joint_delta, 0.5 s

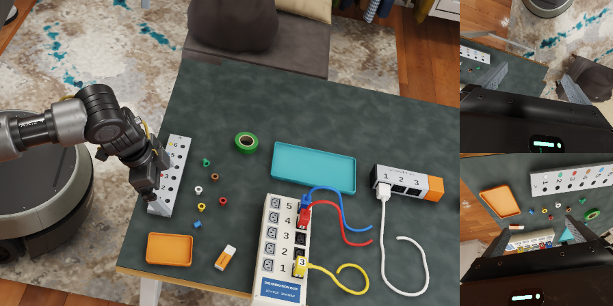R joints 60 69 -51 99 -74 -15 110, 561 -484 130, 47 10 -88, -6 99 9, 110. L joints 140 -5 -126 102 -39 41 -160, 457 -3 289, 0 0 -100, 0 100 0, 110. Torso joints 629. Camera 585 -1223 1113, 8 65 -75, 99 3 14

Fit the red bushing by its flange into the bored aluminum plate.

R565458430448486497503461 L499500499499500500499500
